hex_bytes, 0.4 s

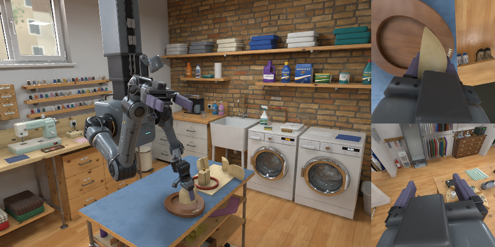R -34 118 724, 60 21 -77, -77 -10 -63, 94. L 3 802 1407, 19 98 7, 51 -3 -86, 52. Base. Camera 903, -1 23 97, 100 3 0

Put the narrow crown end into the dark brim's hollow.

8008008008008008000007DB7FC8908197FF8038D4800800800
